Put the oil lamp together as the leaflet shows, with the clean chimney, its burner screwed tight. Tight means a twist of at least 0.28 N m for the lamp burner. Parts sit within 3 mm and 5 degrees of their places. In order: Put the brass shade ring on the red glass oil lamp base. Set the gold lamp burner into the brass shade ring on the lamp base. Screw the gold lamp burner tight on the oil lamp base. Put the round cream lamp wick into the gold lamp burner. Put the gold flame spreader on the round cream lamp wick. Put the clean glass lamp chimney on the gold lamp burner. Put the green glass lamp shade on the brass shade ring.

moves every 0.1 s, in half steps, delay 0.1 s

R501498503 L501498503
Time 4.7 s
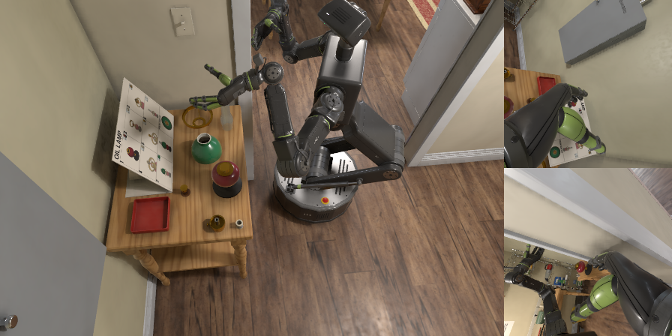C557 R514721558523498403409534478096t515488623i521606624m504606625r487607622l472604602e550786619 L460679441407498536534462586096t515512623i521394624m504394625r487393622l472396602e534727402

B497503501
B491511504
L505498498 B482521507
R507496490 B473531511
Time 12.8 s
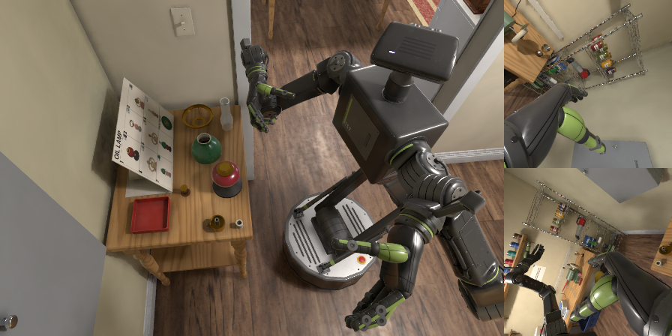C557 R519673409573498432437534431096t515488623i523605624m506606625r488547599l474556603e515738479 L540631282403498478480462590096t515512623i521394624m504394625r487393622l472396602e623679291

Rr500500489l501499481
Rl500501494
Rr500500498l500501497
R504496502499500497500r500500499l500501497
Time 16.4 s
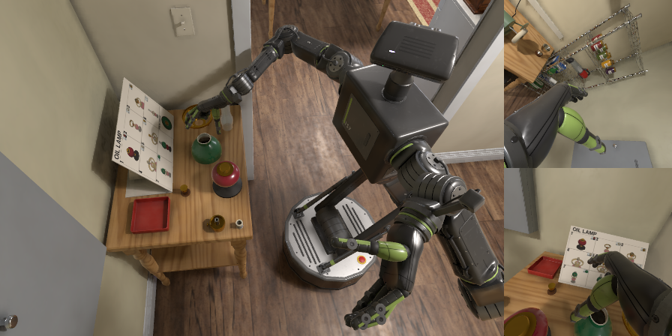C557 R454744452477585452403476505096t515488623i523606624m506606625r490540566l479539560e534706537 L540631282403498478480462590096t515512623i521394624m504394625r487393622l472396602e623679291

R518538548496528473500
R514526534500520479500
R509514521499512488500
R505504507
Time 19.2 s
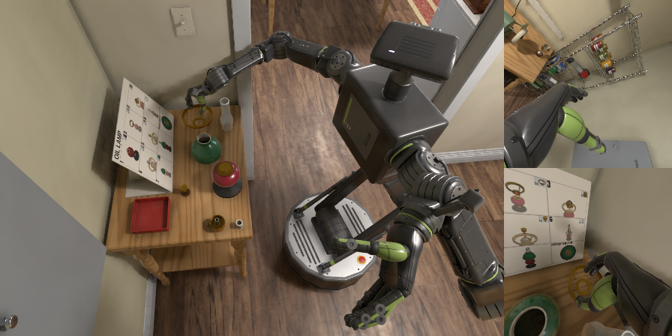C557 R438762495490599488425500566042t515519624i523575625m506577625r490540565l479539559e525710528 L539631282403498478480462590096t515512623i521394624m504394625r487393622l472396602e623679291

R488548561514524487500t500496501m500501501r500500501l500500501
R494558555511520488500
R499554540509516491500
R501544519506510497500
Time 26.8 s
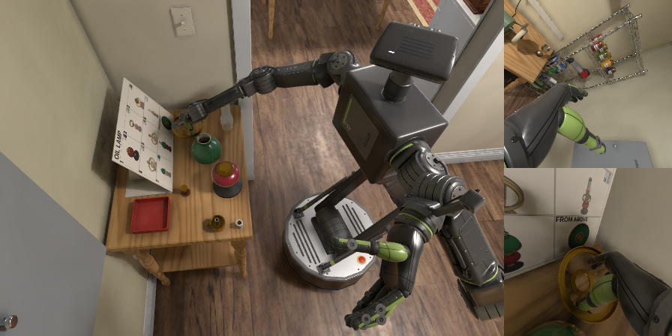C557 R425795491500600499438500578094t516494625i524606624m506601627r490540566l479539560e511725499 L540631282403498478480462590096t515512623i521394624m504394625r487393622l472396602e623680291

Rt504471486
hold
Rt503471487
hold
Rt504471487
hold
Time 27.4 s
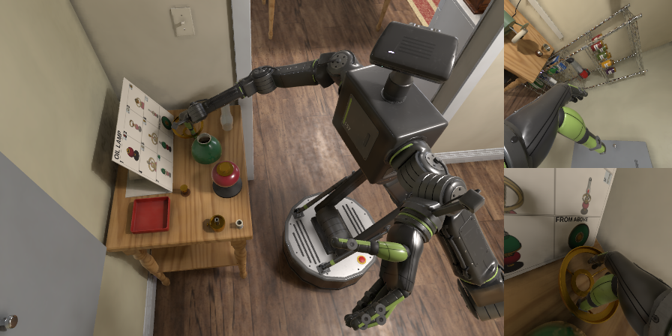C557 R425795491500600500438500578092t515496625i524606624m506602627r490540566l479539560e511725499 L540631282403498478480462590096t515512623i521394624m504394625r487393622l472396602e623680291

Rt505469487m498532487
Rt505471487
hold
Rt504470487
Rt505472488
R502486501t506473489
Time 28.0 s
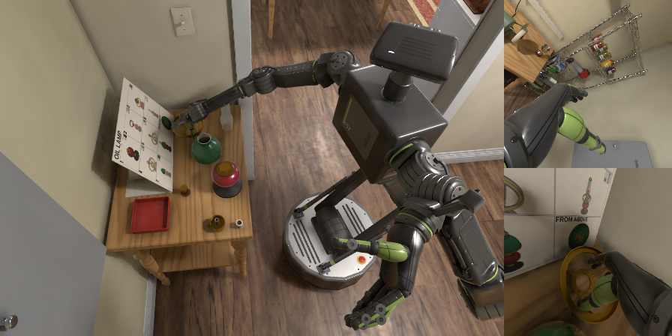C557 R425795491500600500438500578094t515495625i524606624m506602627r490540566l479539560e511725499 L540631282403498478480462590096t515512623i521394624m504394625r487393622l472396602e623680291

R499468502t506473489m499531487
R497444501500498500500
R500424496
R507412483500494500500t506471488
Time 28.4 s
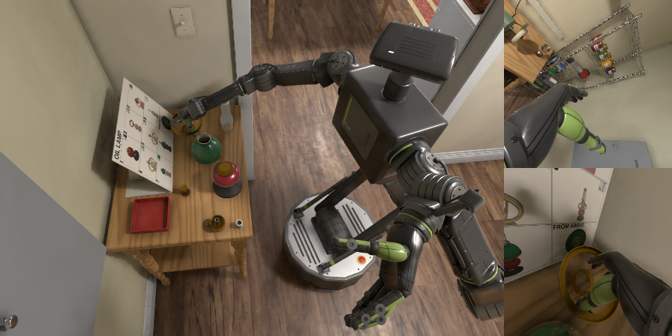C557 R425789491500600500437500578091t516498626i524606624m506602627r490540566l479539560e511723501 L539631282403498478480462590096t515512623i521394624m504394625r487393622l472396602e623680291

R520408466500486500500e504466536
R538414450500478500500e508468540
R550428438500474500500t504473489
R557440430501468498500t506473489
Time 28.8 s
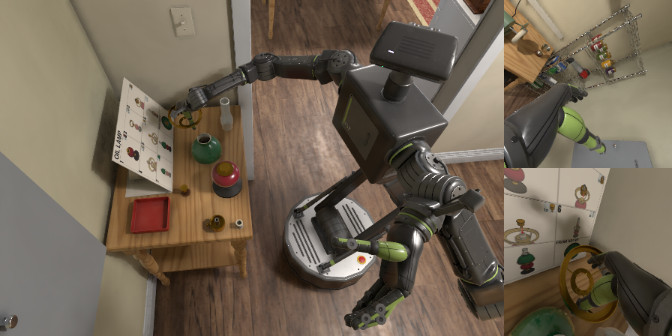C557 R431768483499600500428499569092t518497626i524606624m507603627r490540566l479539560e513715511 L540631282403498478480462590096t515512623i521394624m504394625r487393622l472396602e623679291

R561450426499464497500
R564460425499464497500m498530487
R567468424498462499500
R567474424498462499500t505473489e503492508
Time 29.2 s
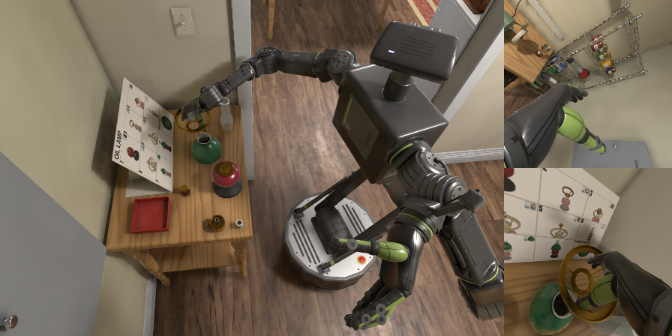C557 R444758467499600500412499548091t518498626i524606624m507603627r490540566l479539560e515714516 L540631282403498478480462590096t515512623i521394624m504394625r487393622l472396602e623679291

R567478424499462497500t504473490
R566482422499462497500m497530487
R569486416498464499500
R569492416500466500500t503471490
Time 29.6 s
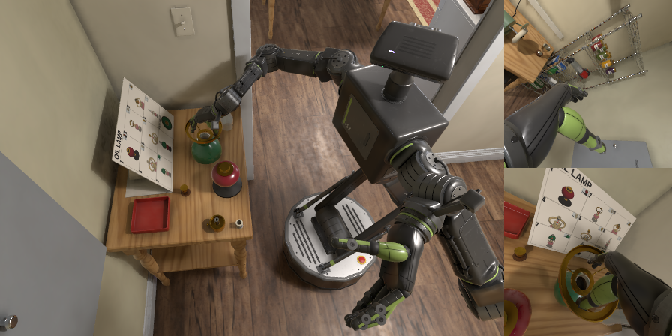C557 R459753450500600500402500522089t518501627i524606624m506605626r490540566l479539560e515714514 L540631282403498478480462590096t515512623i521394624m504394625r487393622l472396602e623679291

R572496416501468498500t502471490
R564502421499474497500t502470489e483512464
R553508429498480499500t502468489e483512459
R536514444500486500500t503467488
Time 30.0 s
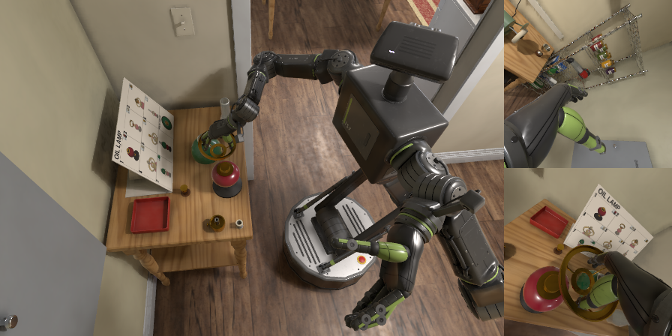C557 R472753434500600500400500502088t517502627i524606624m506605626r490540566l479539560e512716509 L540631282403498478480462590096t515512623i521394624m504394625r487393622l472396602e623679291

R516520461500490500500
R501518480t505466488m498528488
Rt505466487
R502500501t506466487m499528488
